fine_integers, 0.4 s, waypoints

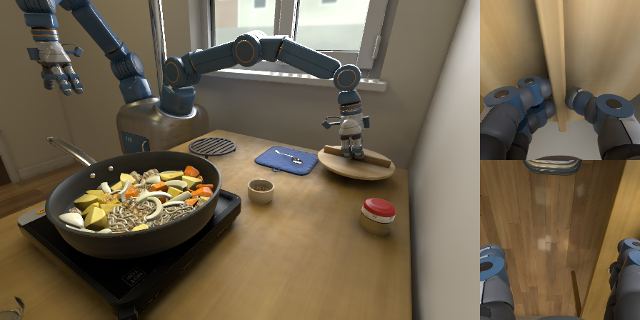R 441 75 245, 0 0 -100, 0 100 0, 115, tips 0 -72 116, 15 70 117, -15 70 117. L 23 861 76, 0 29 -96, -100 7 2, 9, tips 0 16 113, 15 -16 115, -15 -16 116. Camera 794 919 353, -78 -47 -42, -53 85 2
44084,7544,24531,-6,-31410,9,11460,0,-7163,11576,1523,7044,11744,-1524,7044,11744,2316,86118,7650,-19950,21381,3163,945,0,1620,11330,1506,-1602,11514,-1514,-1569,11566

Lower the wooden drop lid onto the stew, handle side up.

44105,7503,24521,-7,-31411,-4,11460,0,-7162,11576,1523,7043,11744,-1524,7043,11744,6452,82425,13114,-19254,21998,2995,0,0,1044,10997,1505,-1049,11212,-1515,-1021,11229
